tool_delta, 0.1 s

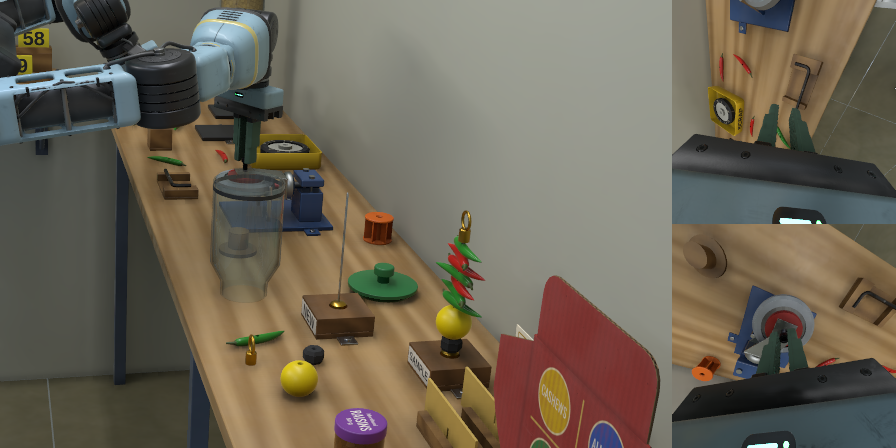R -111 531 1807, -1 100 2, -80 -2 60, 12. L -276 509 1938, 47 87 14, -83 49 -25, 17. Base. Camera 643, 3 33 94, 100 -8 0

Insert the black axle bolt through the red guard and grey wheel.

R500500506500500500497 L500500500 B500500500
